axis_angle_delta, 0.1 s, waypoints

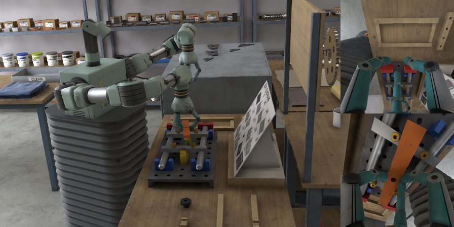R 460 17 157, 0 0 -100, -95 -32 0, 23, tips 0 -29 133, 18 8 132, 3 9 130. L 329 358 269, 0 0 -100, 64 76 0, 35, tips 0 26 147, 22 -13 147, -23 -13 147. Base. Camera 1242 -1465 867, -46 81 -35, 88 47 -7

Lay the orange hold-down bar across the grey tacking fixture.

right position: -0.2 0.1 -1.0; rotation: 0.02 -0.05 1.00 0.7; gripper: 0.8; thumb: 0.0 2.2 -1.5; index: 0.0 -1.1 -0.4; middle: -0.2 -2.1 -0.8
left position: 0.0 0.0 0.0; rotation: -0.24 -0.38 0.90 0.4; gripper: 3.5; thumb: 0.0 0.0 0.0; index: -0.1 0.1 0.0; middle: 0.0 0.0 0.0
base: 0.0 0.0 0.0
